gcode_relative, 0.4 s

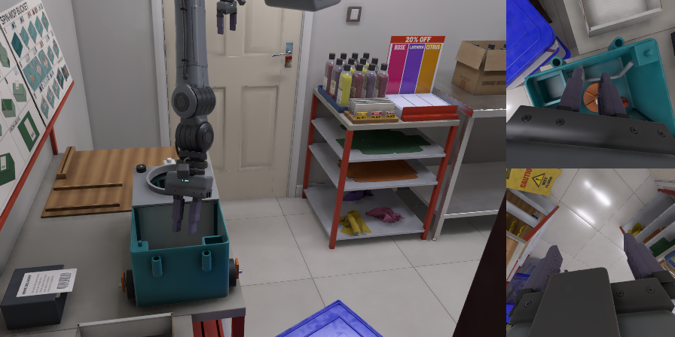R 502 -329 388, 0 0 -100, 0 -100 0, 94. L -80 785 197, -15 43 -89, 97 24 -4, 26. Base. Camera -586 1430 795, 41 -78 -48, -88 -48 4

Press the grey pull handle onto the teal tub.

T2 G91 G1 X2.7 Y-10.5 Z-7.7 A4.6 B2.0 C13.8 S26.0
